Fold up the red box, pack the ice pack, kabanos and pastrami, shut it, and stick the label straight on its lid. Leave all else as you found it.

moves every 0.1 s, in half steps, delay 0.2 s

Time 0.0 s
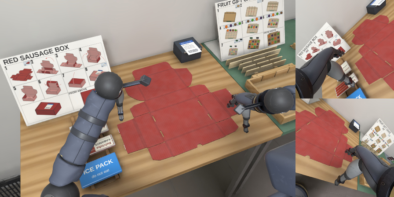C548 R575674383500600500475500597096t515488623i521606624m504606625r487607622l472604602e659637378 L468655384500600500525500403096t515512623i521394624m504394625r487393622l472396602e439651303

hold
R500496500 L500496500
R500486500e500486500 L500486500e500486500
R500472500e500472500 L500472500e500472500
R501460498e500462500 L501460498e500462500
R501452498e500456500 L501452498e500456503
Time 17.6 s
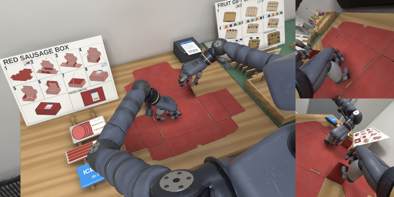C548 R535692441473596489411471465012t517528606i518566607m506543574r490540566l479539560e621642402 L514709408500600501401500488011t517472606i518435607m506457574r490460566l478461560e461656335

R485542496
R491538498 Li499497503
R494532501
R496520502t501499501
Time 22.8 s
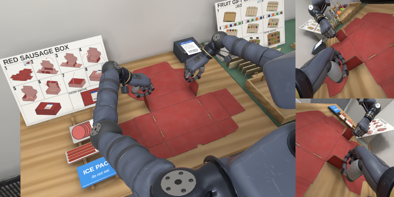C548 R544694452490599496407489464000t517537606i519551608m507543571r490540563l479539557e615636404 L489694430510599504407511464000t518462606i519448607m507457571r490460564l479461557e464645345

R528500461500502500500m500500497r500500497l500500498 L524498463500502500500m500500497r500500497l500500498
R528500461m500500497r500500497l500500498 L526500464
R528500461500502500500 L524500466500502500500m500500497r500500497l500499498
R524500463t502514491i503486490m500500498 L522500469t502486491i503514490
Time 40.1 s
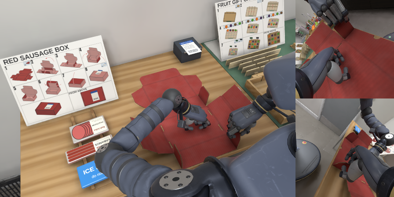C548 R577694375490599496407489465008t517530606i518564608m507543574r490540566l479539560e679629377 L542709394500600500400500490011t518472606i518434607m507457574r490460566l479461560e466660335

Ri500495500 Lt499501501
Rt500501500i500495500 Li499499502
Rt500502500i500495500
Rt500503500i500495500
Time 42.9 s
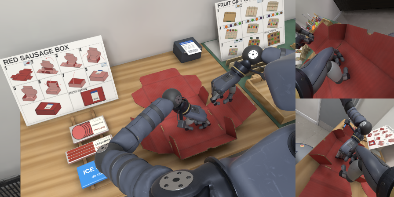C548 R565682407495598483406489467009t519529606i518562608m507543568r490540560l478539555e661631393 L542708394501600501400501490011t517472607i517434608m507457574r490460566l479461560e466661335

R468500586512500504500r500501503e445506525
R468498586512500504500r500500502l500500502e444502522 Li499495503
R470502581510500503500m500500501r500500502l500500502e444502519
R477518558508500503500e457508512 Li499494503
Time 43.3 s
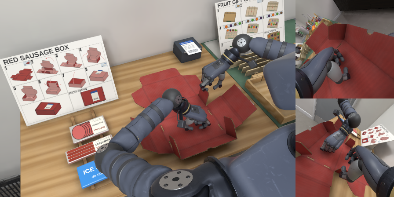C548 R557681427492599491407489466012t518528606i517566608m507543573r490540564l479539557e650631399 L542709394501600501400501490011t517472606i517434607m507457574r490460566l479461560e466661335

R488532531506500502500
R496528515l500500501 Lt500501501i499494504
R499514507
hold
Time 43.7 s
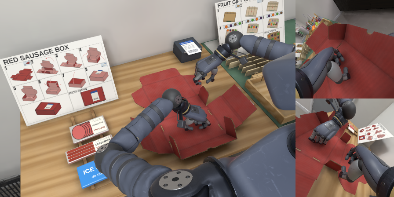C548 R553685438490599496407489465012t518528607i517566608m507543574r490540566l479539559e640633402 L542709394501600500400501490011t517472606i517434607m507457574r490460566l479461560e466661335

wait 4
Lt500501502
hold
R500502503 Li498494505
Lt500502501
Lt500502501
hold
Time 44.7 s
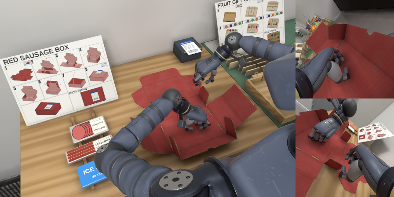C548 R553686438490599496407489465012t518528607i517566608m507543574r490540566l478539560e639633402 L542708394501600501400501490011t517472607i517434608m507457574r490460566l479461560e466661335

R500502500
R499514502
R499530502
R499536502
R499532502
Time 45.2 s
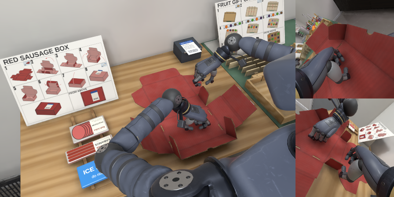C548 R553690438490599496407489465012t518528607i517566608m507543574r490540566l478539560e638635402 L542708394501600501400501490011t517472607i517434608m507457574r490460566l479461560e466661335

R500518503 Li498493504
hold
R500502500
Rt500504500i501496500 Lt500502500
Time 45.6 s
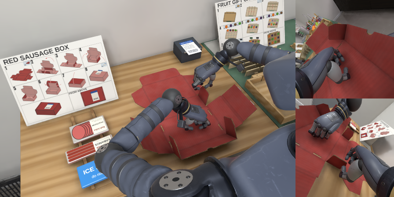C548 R553694438490599496407489465012t518528607i517566608m507543574r490540566l478539560e637637401 L542708394501600501400501490011t517472607i517434608m507457574r490460566l479461560e466661335

Rt500505500i501495500
Ri501495500 Li498492503
Ri500495500
Rt500501500i500495500
Rt500502500i500495500
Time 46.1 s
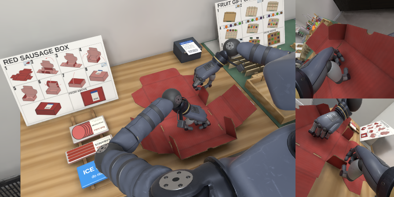C548 R553694438490599496407489465005t518532607i518561608m507543574r490540566l478539560e638637401 L542709394501600500400501490012t517473606i517434607m507457574r490460566l479461560e466661335

Rt500503500i501495500 Lt500499500i500499501
Rt500503500i501495500 Lt500496499i500503499m500500498r500500498l500499498
Rt500503500i501495500 Lt500494498i501506498m500500497r500500497l500500497
Rt500503500 Lm500500497r500500497
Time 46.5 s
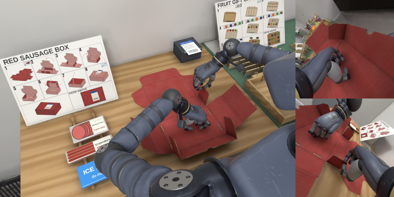C548 R553694438490599496407489465000t518535607i519555608m507543574r490540566l478539560e638637401 L542709394501600500400501490012t517473606i517434607m507457574r490460566l479461560e466661335

R501498498t500501500i500499500 Lm500500497r500500497l501500497
R504492488t501505496i501494495m500500499r500500499l501500499 Lt501499501i500501501m500500497r500500497
R509484476t502512491i503487490m500500497r500500497l501500497 Lt501501502i500499502m500500497r500500497l501499498
R513480464504500501500t503517488i504483487 Lt500502502i499498502m500500497r500499497l500499498
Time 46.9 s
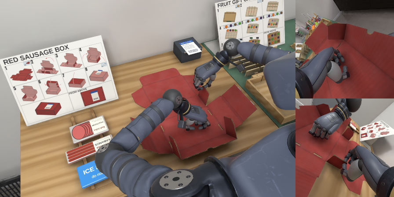C548 R553694438490599496407489465000t517537607i519552609m507543574r490540566l478539560e638637401 L542709394501600500400501490004t517467604i518438605m507457570r490460562l479461556e466661335

R516482457508500503500m500500497r500500497l500500497e551484487 Lt500503502m500499498r500499499
R518488451509498505500t502519488i504483487m500500497r500500497l500500498 Lt500504502i499497502m500499501l500500501
R520494449511498506500m500500497l500500498 Lm500500502r500500502
R517504450512500504500m500500497r500500497l501501498 Lt499504502m500500503r500500503l500500502
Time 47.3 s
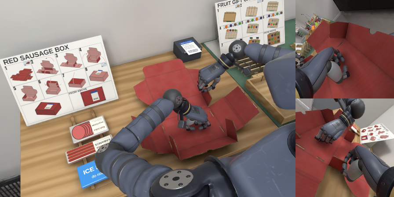C548 R556690430489599501407490465000t518537606i519551608m507543570r491540562l479540556e646635399 L543709393501600500400501491004t518467604i518438605m507456567r490459560l479460554e466661335

R516512451512500504500m500500497l501501498 Lm500500503l500500502
R516524451509498505500t504518489i504482486m500500497r499500497l500501498 Lr500500502l500501502
R516532454509498505500 Lm499500502
R513536464509498502500t504517491i504481485m500500497r500501498l500500498 Lr500500501l500500501
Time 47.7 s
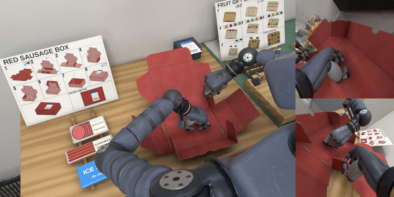C548 R560689421485598511407489464000t516538605i519552609m507544567r491540559l479540554e657633394 L542709393501600500400501491007t518469605i518437606m507456570r490459562l479460556e466661335

R511538476504498501500 Li500498502m500500502r500500501l500500501
R509536482503498500500t503517491m500501498l500501499
R507536488503498500500r499501499
R505532494 Lr500500501
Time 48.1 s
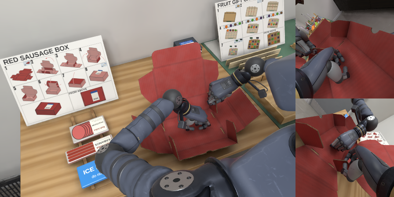C548 R562692413482597518408489463000t518538604i519552608m507544563r491541557l479541551e665634389 L542709393500600501400501490007t517469605i518437606m506456572r490459564l478461558e466661335

R503526500501500498500
R501522506m500501500r500502499
hold
hold
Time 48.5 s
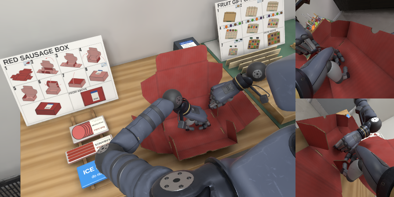C548 R563694411481596519408490463000t518538604i519552608m507545563r490542556l478542551e666634388 L542709393501600501400501490007t517469605i518437606m507456573r490459565l478461558e466661335

R506520502498508499500 Ll501500501
R511522496498514499500
R509526492498510499500
R505526491e504500498
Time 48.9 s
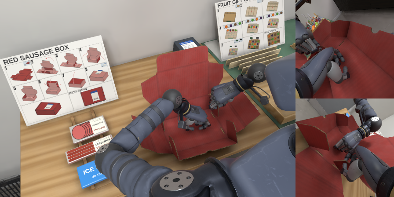C548 R564694411482596520406490467000t518538604i519552608m507545563r490543556l478542551e667634388 L542709393501600501400501490007t517469605i518437606m507456573r490459565l479461559e466661335

R505526491
R504522495
hold
hold
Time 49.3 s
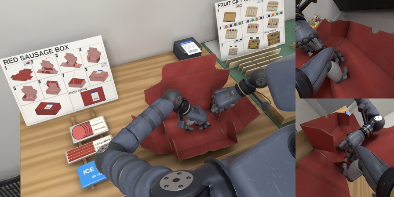C548 R565698408483596520405490469000t518538605i519552608m507545563r490543556l478542551e668634386 L542709393501600500400501490007t517469605i518437606m507456573r490459565l479461559e466661335

hold
L497472500
L494434498
L489414491501498498500t500502500i499499500m500500501r500501501l500500501
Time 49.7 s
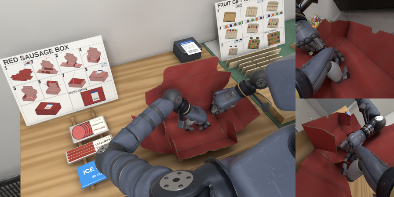C548 R565698407483596520405490469000t518538605i519552608m507545563r490543556l478542551e669634386 L542707393500600500400500490009t517470606i518435607m507456573r490459565l479461559e465660335

L480414480500496497500t500501500
L468414470499492494500
L457418461501488493500e446466462
L451426456501486493500
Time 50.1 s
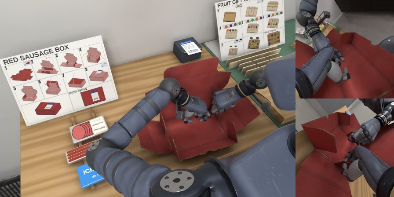C548 R565698407483596520405489469000t518538605i519552608m507545563r490543556l478542551e669634386 L539690390502600501401502488011t517472606i517434607m507456574r490460566l479461560e460655335

Rt503518489i504482486 L446434450501484493500
L438446446501478493500
L429456444500474490500
L426466442500472490500
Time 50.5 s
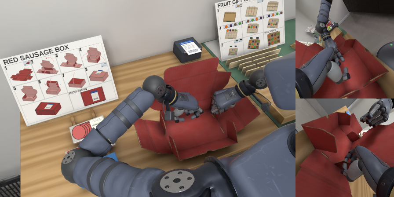C548 R565698407483596520405489469000t518538605i519552608m507545563r490543556l478542551e669634386 L528673380507600503403508476011t517472606i517434607m507456574r490460566l479461560e448648324

L432474447501474493500
L458484467500484497500
L481494488498494499500
hold
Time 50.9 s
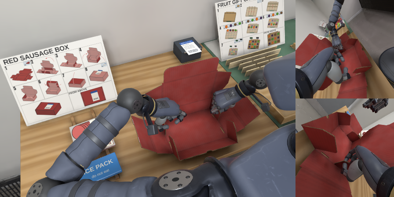C548 R565698407483596520405490469000t518538605i519552608m507545563r490543556l478542551e669634386 L513666368512599506411514457011t517472606i517434607m507456574r490460566l479461560e436641300

L499502502500500500500
L499502502
hold
hold
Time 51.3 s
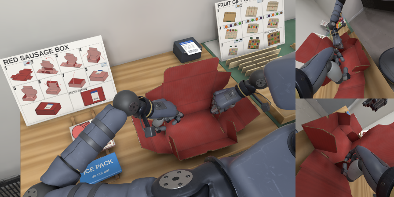C548 R565698407483596520405490469000t518538605i519552608m507545563r490543556l478542551e669634386 L511666367513599506411514456011t517472606i517434607m507456574r490460566l479461560e434639296

hold
hold
L500502503
hold
L500500503
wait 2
Lt504499501i500496502m500500502
Lt525486503i498478509m499498517r500500505l500500501
Lt543468496i502450506m497473545r498490535l499500514
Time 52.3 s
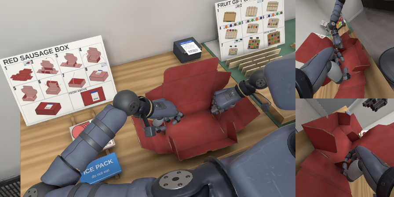C548 R565698407483596520405490469000t518538605i519552608m507545563r490543556l478542551e669634386 L511666367513599506411514456011t517472606i517434607m507456574r490460566l479461560e434640296

Lt543451482i508434490m497422544r493448554l493479540
Lt521445469i507451484m499401514r493404530l483436537
Lt496452468i508474483m501419481r495412499l480422511
Lt488471481i504490491l487444489
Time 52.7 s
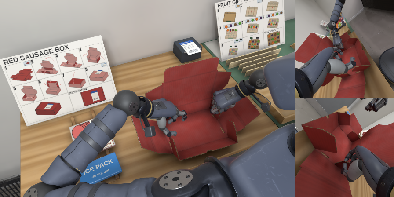C548 R565698407483596520405490469000t518538605i519552608m507545563r490543556l478542551e669634386 L511666367513599506411514456022t560443604i519384615m503428621r488449604l479460579e434640297

Lt491489493l497475483
Lt495497499r499492492l501491492
L506512502507496498500t497499501r499494494l500495495
L516532502522492492500r499495495
